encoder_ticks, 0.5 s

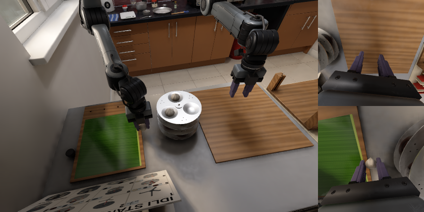R joints -4 6 -13 80 -23 -75 35, 361 -168 49, -3 2 -100, -1 100 2, 32. L joints -10 -1 3 102 -17 -91 1, 369 238 151, 0 0 -100, 24 97 0, 42. Torso joints 719. Base. Camera 755 -148 587, -67 10 -74, 20 98 -5
2002,2111,1895,2959,1792,1195,2447,32,1932,2041,2077,3203,1850,1008,2059,42,719,0,0,2048

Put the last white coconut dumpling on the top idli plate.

2115,2108,1934,2828,1600,1015,2244,31,1931,2041,2077,3203,1850,1008,2060,42,719,0,0,2048
